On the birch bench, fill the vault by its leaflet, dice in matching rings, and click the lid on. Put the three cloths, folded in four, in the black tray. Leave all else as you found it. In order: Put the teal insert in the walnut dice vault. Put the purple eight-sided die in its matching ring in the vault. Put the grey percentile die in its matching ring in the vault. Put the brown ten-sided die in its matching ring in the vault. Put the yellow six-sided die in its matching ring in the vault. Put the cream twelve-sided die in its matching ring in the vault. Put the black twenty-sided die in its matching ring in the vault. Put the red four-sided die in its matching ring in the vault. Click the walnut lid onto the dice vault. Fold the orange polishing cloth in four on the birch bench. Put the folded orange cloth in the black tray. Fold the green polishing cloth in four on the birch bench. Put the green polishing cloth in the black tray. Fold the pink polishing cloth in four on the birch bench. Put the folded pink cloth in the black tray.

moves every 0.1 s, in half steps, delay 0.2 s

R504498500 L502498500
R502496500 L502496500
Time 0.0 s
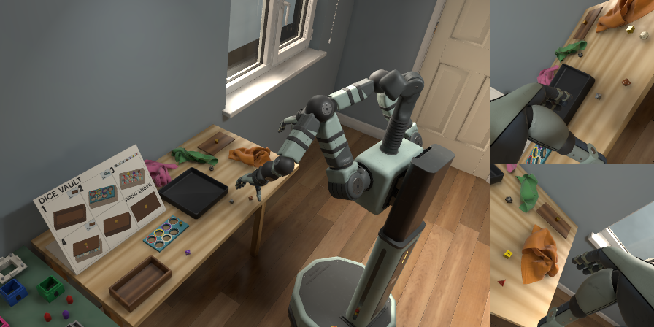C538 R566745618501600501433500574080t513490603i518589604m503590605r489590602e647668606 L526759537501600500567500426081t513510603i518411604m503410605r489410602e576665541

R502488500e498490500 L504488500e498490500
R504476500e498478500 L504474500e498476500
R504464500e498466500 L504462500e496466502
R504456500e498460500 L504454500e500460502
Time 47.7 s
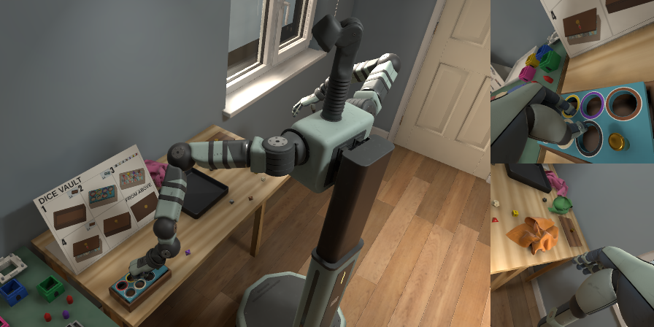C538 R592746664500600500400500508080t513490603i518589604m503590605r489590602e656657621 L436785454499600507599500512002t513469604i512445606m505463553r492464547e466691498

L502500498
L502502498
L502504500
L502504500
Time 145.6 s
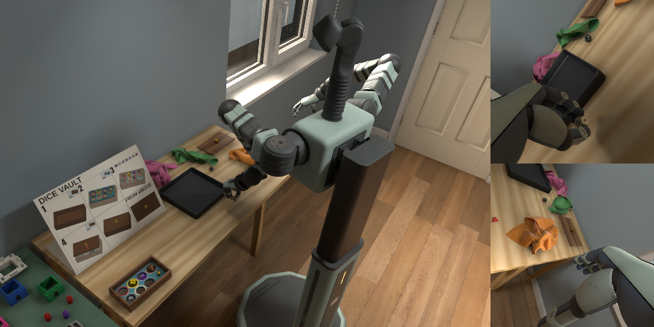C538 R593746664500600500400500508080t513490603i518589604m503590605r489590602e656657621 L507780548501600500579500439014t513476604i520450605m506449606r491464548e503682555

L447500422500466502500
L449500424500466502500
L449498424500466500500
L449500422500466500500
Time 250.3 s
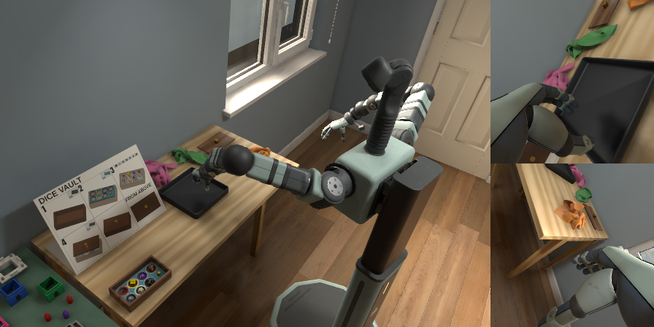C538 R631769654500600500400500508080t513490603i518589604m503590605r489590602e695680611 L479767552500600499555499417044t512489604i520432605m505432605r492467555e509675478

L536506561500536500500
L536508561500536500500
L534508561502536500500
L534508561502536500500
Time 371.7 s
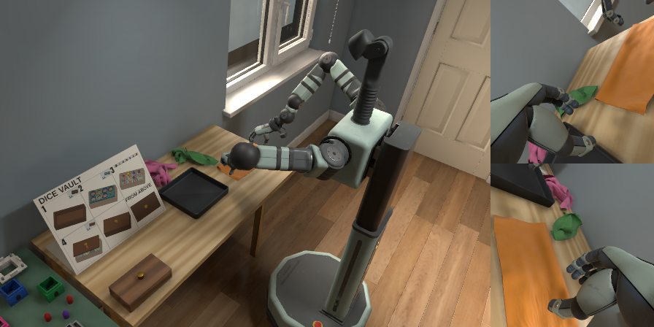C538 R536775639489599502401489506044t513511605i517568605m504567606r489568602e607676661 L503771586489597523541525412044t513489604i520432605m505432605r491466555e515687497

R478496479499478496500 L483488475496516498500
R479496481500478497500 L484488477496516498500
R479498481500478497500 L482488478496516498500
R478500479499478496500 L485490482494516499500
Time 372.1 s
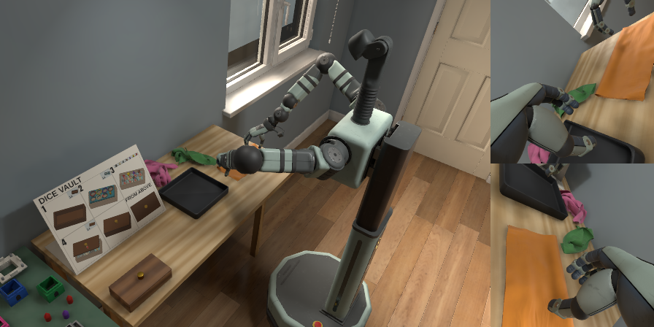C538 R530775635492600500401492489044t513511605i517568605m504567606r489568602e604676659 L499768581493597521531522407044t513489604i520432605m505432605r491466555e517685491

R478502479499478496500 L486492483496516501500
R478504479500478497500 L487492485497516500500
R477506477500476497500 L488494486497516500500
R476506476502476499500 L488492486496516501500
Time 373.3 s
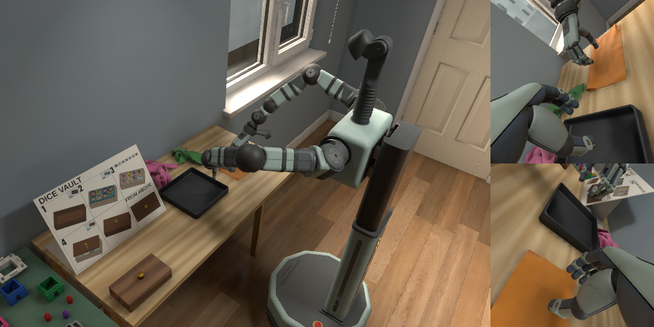C538 R514779619500600501419500442044t513511605i517568605m504567606r489568602e588684646 L489765571500599514497514401044t513489604i520432605m505432605r491466555e519682490

R478512476502478499500 L489492488496516501500
R479518478503480498500 L489494488496516501500
R483528483503482498500 L489494488496516501500
R485536486503484498500 L489494488497514500500
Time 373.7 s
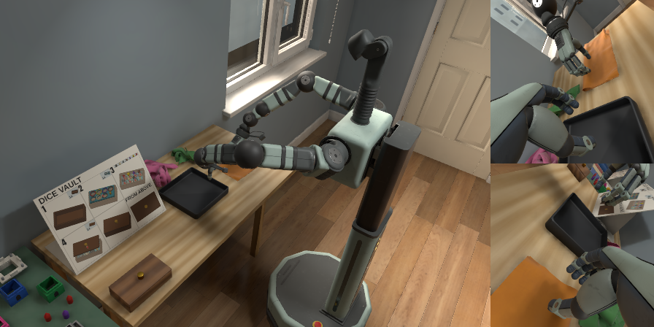C538 R509782614502600502429503429044t513511605i517568605m504567606r489568602e583690640 L486764568501599511485511402044t513489604i520432605m505432605r491466555e518681493

R490536490502490499500 L491494491497512500500
R495528493502494499500 L497496495498508501500
R502516499 L500496497498504501500
hold
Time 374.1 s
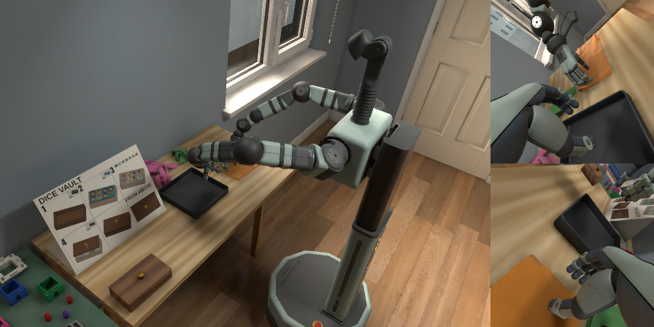C538 R505789611503600504437505423044t513511605i517568605m504567606r489568602e578699634 L483763566503600509475509404044t513489604i520432605m505432605r491466555e517680496

hold
hold
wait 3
R504498502 L506498501
hold
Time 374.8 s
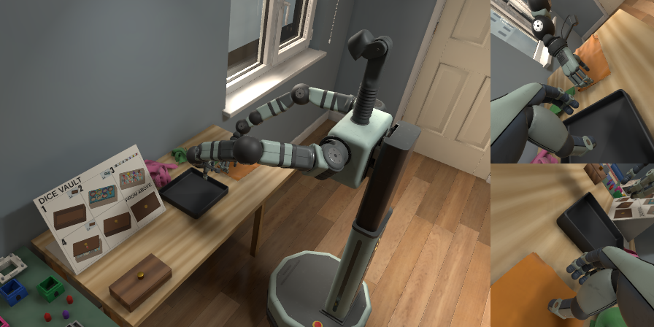C538 R505790611503600505438506422044t513511605i517568605m504567606r489568602e578701633 L483763566502600508474508404044t513489604i520432605m505432605r491466555e517680496

hold
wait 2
R503502500
R503506500 L503498500
R503510498
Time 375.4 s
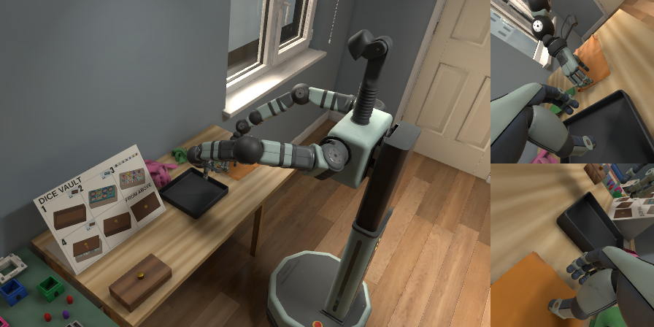C538 R505790611503600505437506422044t513511605i517568605m504567606r489568602e578701633 L483763566502600508474508404044t513489604i520432605m505432605r491466555e517680496

R503510498498500501500
R503510500
R503510500
R503508500
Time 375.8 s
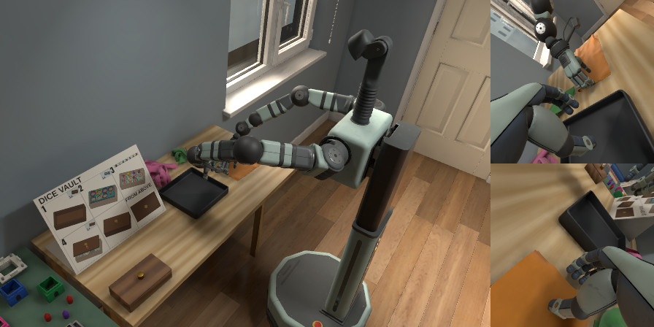C538 R505793611503600504438505422044t513511605i517568605m504567606r489568602e578703633 L483763566502600508474509404044t513489604i520432605m505432605r491466555e517680496

R503504500
R503502500
hold
hold
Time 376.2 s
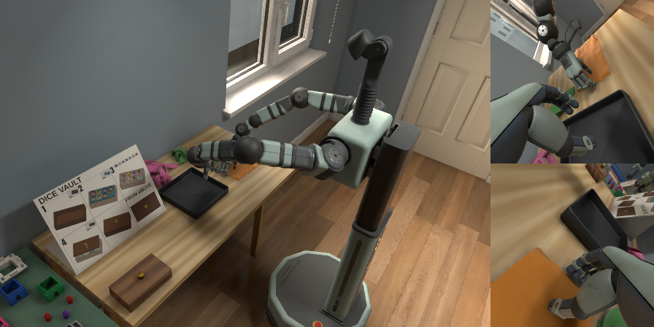C538 R505794611503600504438505422044t513511605i517568605m504567606r489568602e578706633 L483763566502600508474508404044t513489604i520432605m505432605r491466555e517680496

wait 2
R504502499
R503506500
R503506500
R504506502m500501500
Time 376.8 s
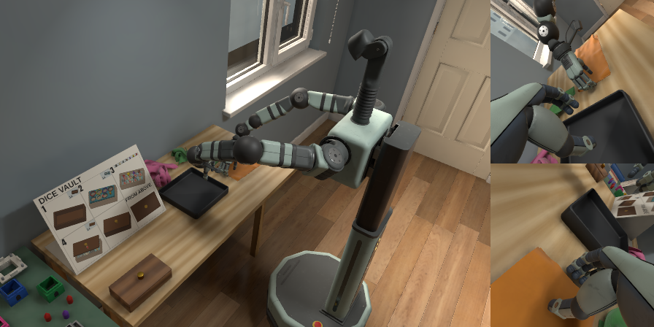C538 R505795611503600504437505422044t513511605i517568605m504567606r489568602e578706632 L483763566502600508474509404044t513489604i520432605m505432605r491466555e517680496

R506506501
hold
Rm499502500
R506506501
hold
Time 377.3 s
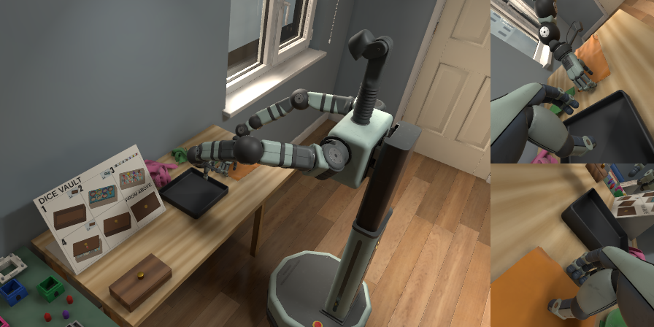C538 R505795611502600503438504422043t513511605i517568605m504566605r489568602e578707632 L483763566502600508474509404044t513489604i520432605m505432605r491466555e517680496

Rm500502501
hold
Rm500502501
Ri501500501
hold
Ri501500500
R506508501
hold
Rm500502501
hold
R506506501500500500500i500501500
hold
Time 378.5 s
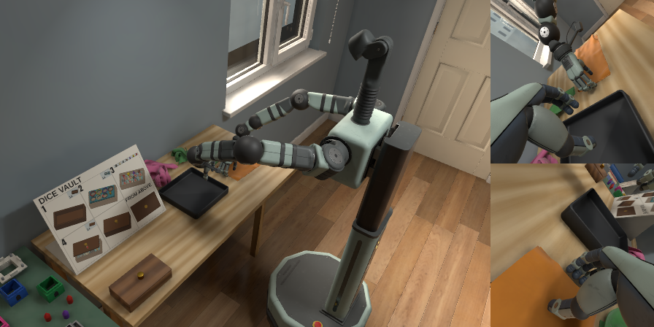C538 R505796611502600503437504422044t513511605i518567605m503567605r489568602e578707632 L483763566502600508474509404044t513489604i520432605m505432605r491466555e517680496

R507508503497500500500
R506506501
Ri499500500
Rm500502501
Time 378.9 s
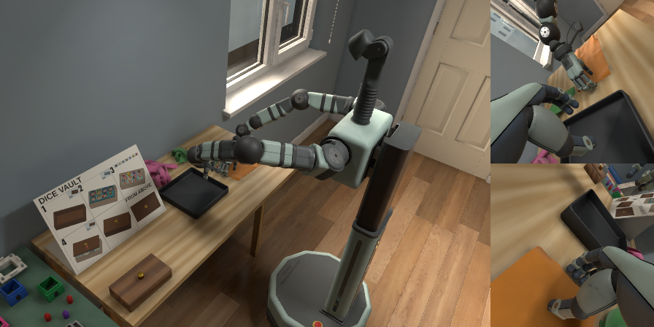C538 R505796611501600502437502422044t513511605i518568605m503568605r489568602e578708633 L483763566502600508474509404044t513489604i520432605m505432605r491466555e517680496

hold
Rt499501499
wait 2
R507506500
Rt500502500i500498500m500499500r500498500
R508506501t500505501i500495500m500495500r500494500
R510506503502500499500t500508501i500492500m500491500r500491500
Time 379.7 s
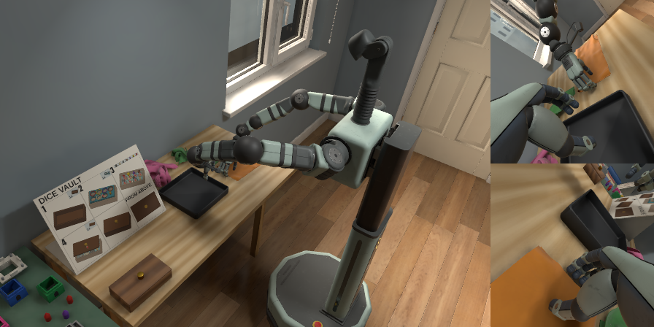C538 R505796611501600502437502422044t512511604i517568605m503568605r489568602e578708633 L483763566502600508474508404044t513489604i520432605m505432605r491466555e517680496

R511506505t500511500i500490500m500488500r500490500
R509506506t501512500i500489500m500489500r500494500
R509504506500500497500t501511500i500495500m500495500r500494500
R508504504t501500500i500497500r500495500
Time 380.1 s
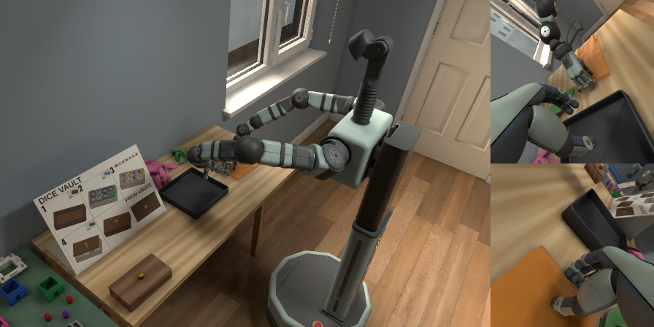C538 R506796612501600503437503422029t512517605i517559605m503558605r489558602e578707634 L483763566502600508474508404044t513489604i520432605m505432605r491466555e517680496

R507506503t501507498i500495499m500497499r500493500
R510504503500500500500t501513496i500491498m500494499r501493500
R511504505t502518495i500490497m500494498
R509502506500500500500m500496499
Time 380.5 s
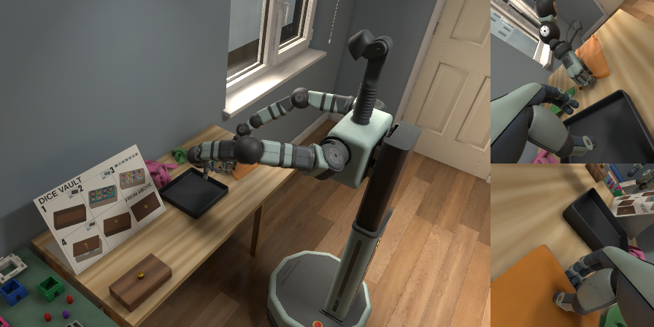C538 R506796613503600503437504422017t512523604i517552605m503553605r489551603e578707634 L483763566502600508474509404044t513489604i520432605m505432605r491466555e517680496

R509502506502500499500t501509497i500494498m500497499r500498500
R508502504t500506498i500495499r500498500
R507504503t500504499i500496499m500498500
Rt500501500i500497499r500498500
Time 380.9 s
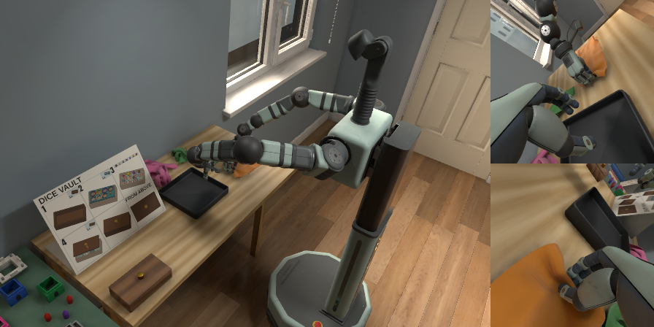C538 R507796614503600504437505422001t514534602i517547604m503549604r490547603e579706635 L483763566502600508474508404044t513489604i520432605m505432605r491466555e517680496

Rt499499501i500498500
Rt499498501i500499500m500499500r500498500
Rt499497501m500500501
Ri500500501
Rt499497501
Rt499497501r500499499
hold
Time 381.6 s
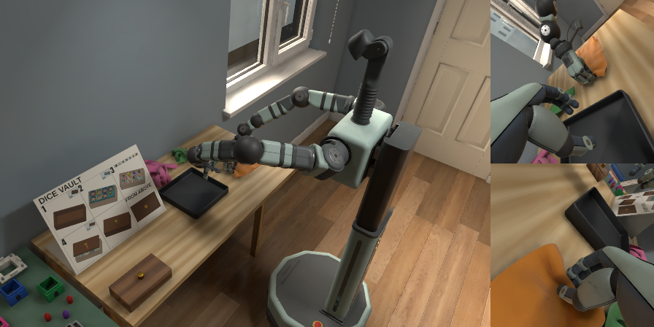C538 R507796614503600504437505422003t513531603i518547605m503547605r490544603e579706635 L483763566502600508474509404044t513489604i520432605m505432605r491466555e517680496

Rr500499500
R503498500500500500500t500499500m500499500
R504502502t500505499i500497499m500498500
R506504501t501511497i500494498m500496499
R507506503t501514495i499492497m500496498r500499500
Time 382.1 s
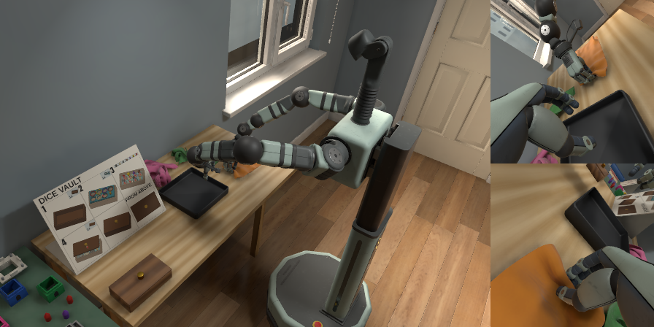C538 R507796614503600504437505422005t513529603i518547605m503547605r490543602e579706635 L483763566502600508474508404044t513489604i520432605m505432605r491466555e517680496

Rt501514495i499491497m500496498
Rr500499500
R504504502r500499500
Rm501495498
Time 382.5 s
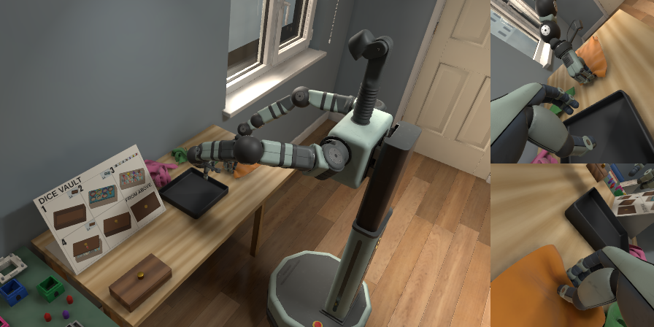C538 R507796614503600504437504422001t513532603i517545605m503546605r490542603e579706635 L483763566502600508474509404044t513489604i520432605m505432605r491466555e517680496

Rt501514495i500491496r500499500
hold
R506504501
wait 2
R507494503
R510486503498500501500
R512474506495500503500r500499499
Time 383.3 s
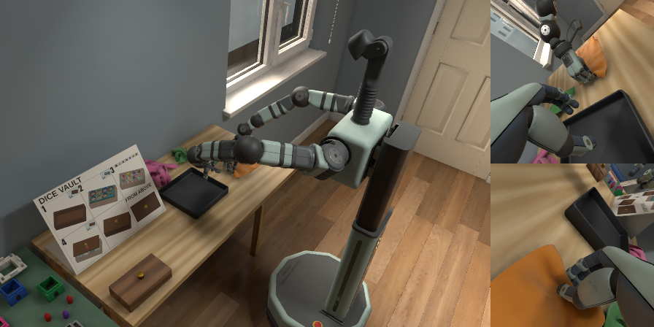C538 R507796614503600504437505422001t514532603i518546605m504546605r490541603e579706635 L483763566502600508474508404044t513489604i520432605m505432605r491466555e517680496

R511466509493500505500
R515464514492500506500
R519468516492500506500
R520470518495500506500
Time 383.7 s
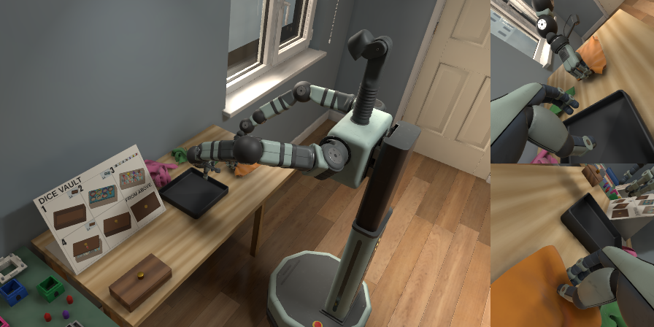C538 R509791615501600500437501422001t514532604i518546605m504546605r490540602e580701638 L483763566502600508474508404044t513489604i520432605m505432605r491466555e517680496

R518472519493502505500
R515476514495502503500
R511484509497500502500
R506492505
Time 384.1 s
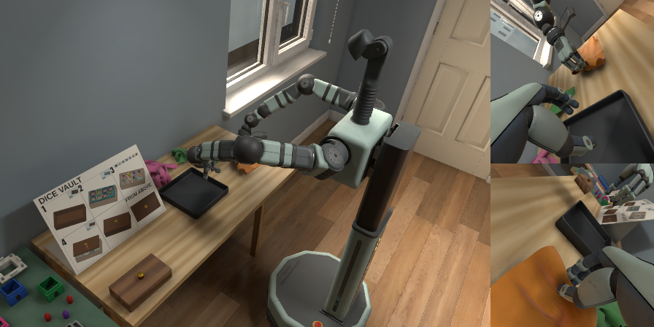C538 R512785619497600496436495423001t514532604i518546605m504546605r490540602e584695645 L483763566502600508474509404044t513489604i520432605m505432605r491466555e517680496

hold
R503498500
hold
R506498501
R509494506498500501500
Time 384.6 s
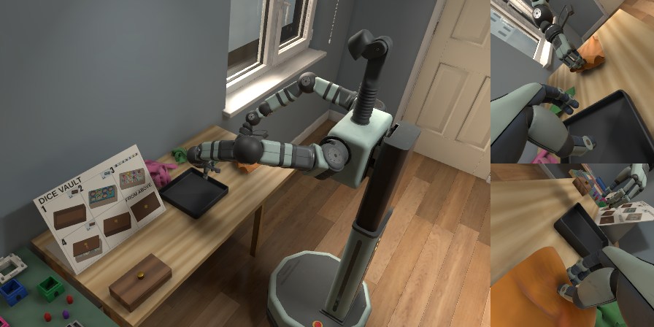C538 R513784620496600495437494423001t514532603i518546605m504546605r490540602e586694646 L483763566502600508474509404044t513489604i520432605m505432605r491466555e517680496

R514488512497500502500
R518482519496500505500
R522478524496500505500
R524478527495500503500
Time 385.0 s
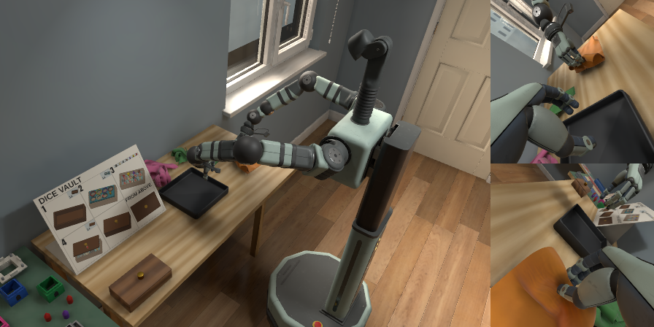C538 R515782622495600493437492423001t514532603i518546605m504546605r490540602e587693648 L483763566502600508474509404044t513489604i520432605m505432605r491466555e517680496

R524478527495500503500
R526478526495500503500
R524478524495500503500
R523480526496500505500
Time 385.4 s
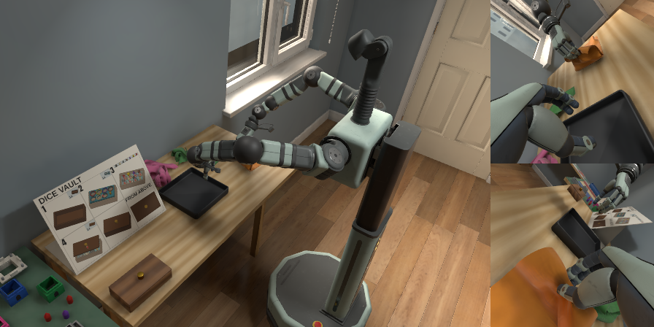C538 R519778627492599490437488423001t514532603i518546605m504546605r490540602e592689653 L483763566502600508474509404044t513489604i520432605m505432605r491466555e517680496

R523484526496500505500
R523492526493500505500
R523502526493500505500
R522514524495500503500
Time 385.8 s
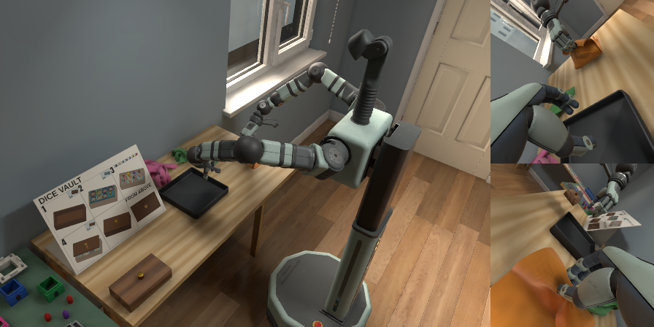C538 R523774633489599487437483424001t514533603i518546605m504546605r490540602e597687657 L483763566502600508474509404044t513489604i520432605m505432605r491466555e517680496

R522520524495500503500
R521524522495500506500
R521526522495500506500
R522528521493500505500
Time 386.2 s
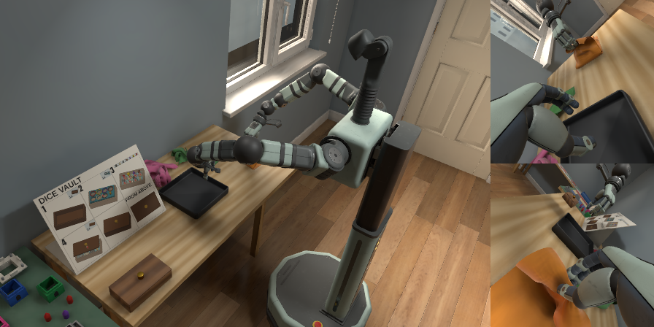C538 R527778638486598483438478425001t514533603i518546605m504546605r490540602e601690661 L483763566502600508474509404044t513489604i520432605m505432605r491466555e517680496

R522526524493500505500
R521526522495500506500
R521526522496500505500
R521528522495500503500
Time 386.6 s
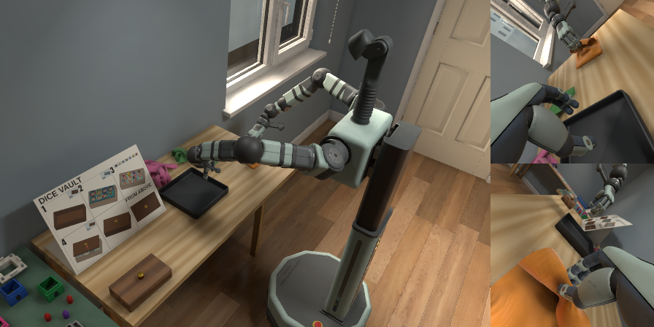C538 R531784642483596479439473425001t514533603i518546605m504546605r490540602e604696665 L483763566502600508474508404044t513489604i520432605m505432605r491466555e517680496

R519526523493500505500
R518520519495500506500
R515512514496502505500
R507504507
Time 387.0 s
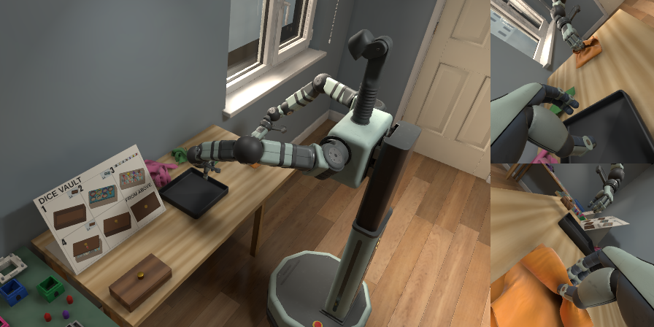C538 R535789647480595475440468427001t514533603i518546605m504546605r490540602e607704667 L483763566502600508474508404044t513489604i520432605m505432605r491466555e517680496

R503502500498500501500
hold
hold
hold
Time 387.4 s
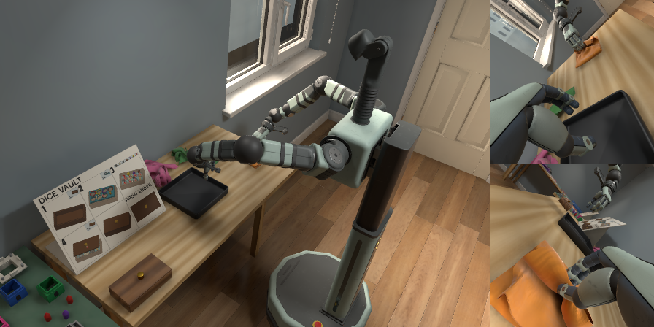C538 R536791648478594473440466427001t514533603i518546605m504546605r490540602e609707668 L483763566502600508474508404044t513489604i520432605m505432605r491466555e517680496

hold
hold
R502498499
R500498497
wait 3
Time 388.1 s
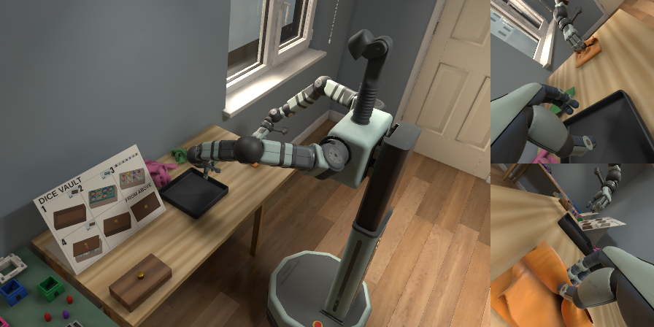C538 R536791648478594474440466427001t514533603i518546605m504546605r490540602e609707668 L483763566502600508474508404044t513489604i520432605m505432605r491466555e517680496

R507498503
R509500506498500501500
R509502509
R510502510497502502500
R512502511
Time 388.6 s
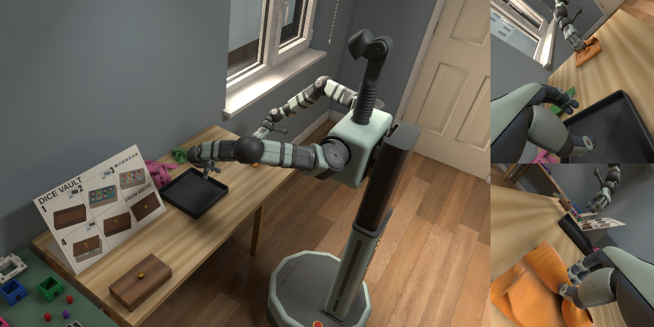C538 R536791649478594473441465428001t514533603i518546605m504546605r490540602e609707668 L483763566502600508474508404044t513489604i520432605m505432605r491466555e517680496

R514502512498502501500
R510502510498502501500
R506500505
hold
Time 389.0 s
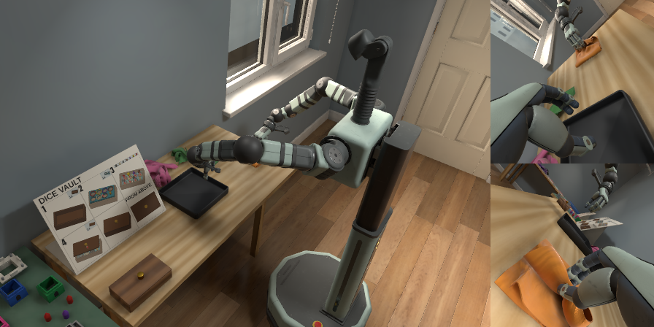C538 R538792651477593472440463429001t514533603i518546605m504546605r490540602e611709669 L483763566502600508474508404044t513489604i520432605m505432605r491466555e517680496

R503498500
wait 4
Rt500511496i499492497m500496498r500502501
R504496499t500501499i499501499m499504499r499508501
R507494503500500503500t499489501i499511500m499512500r499517501
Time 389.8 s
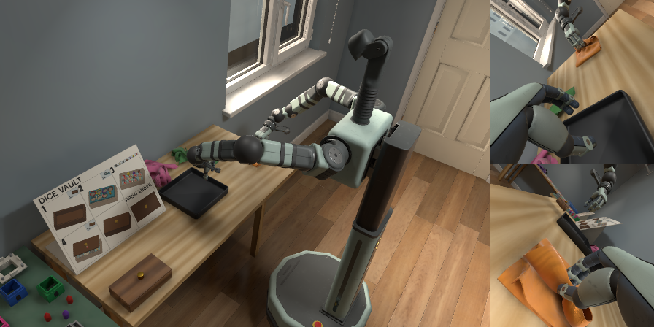C538 R539792652476593472440463429001t514533603i518546605m504546605r490540602e612710669 L483763566502600508474508404044t513489604i520432605m505432605r491466555e517680496

R506494505t499485501i500514500m500512500r500520501
R506494505t499485501i500513500m500511500r501513499
R505494504t500492500i500507500m500505500
R507494503t500497500i500502500
